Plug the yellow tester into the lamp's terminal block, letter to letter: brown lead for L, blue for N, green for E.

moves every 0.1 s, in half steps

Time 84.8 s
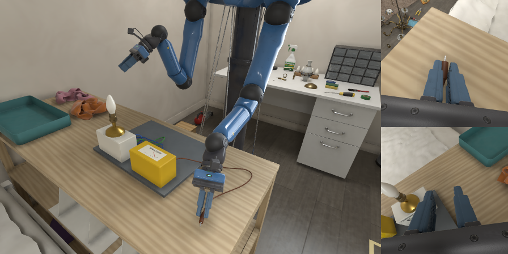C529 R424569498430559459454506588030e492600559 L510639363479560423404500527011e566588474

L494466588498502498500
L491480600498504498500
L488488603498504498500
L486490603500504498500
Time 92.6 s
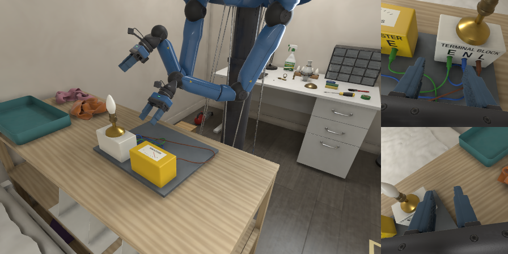C529 R424569498430559459454506588030e492600559 L456614461448560439424500565059e563598510

L559474473
L538484483
L517492492
hold
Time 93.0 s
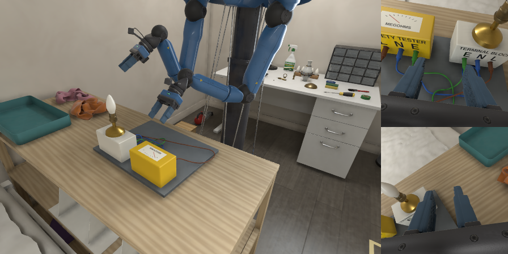C529 R424569498430558459454506588030e492600559 L466610457448560439424500565059e570600510

hold
hold
hold
hold
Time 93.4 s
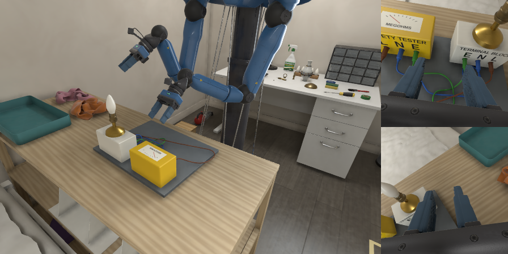C529 R424569498430558459454506588030e492600559 L465610457448560439424500565059e570600510

hold
hold
hold
hold
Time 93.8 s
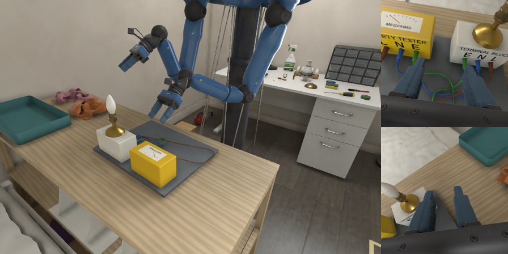C529 R424569498430558459454506588030e492600559 L465610457448560439424500565059e570600510

hold
hold
hold
hold
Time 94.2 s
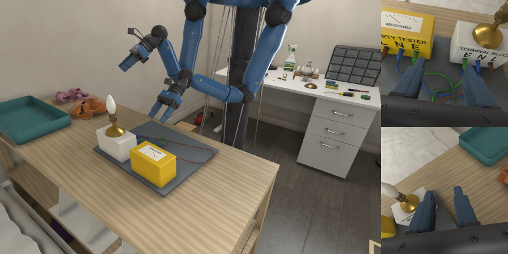C529 R424569498430558459454506588030e492600559 L465610457448560439424500565059e570600510

done
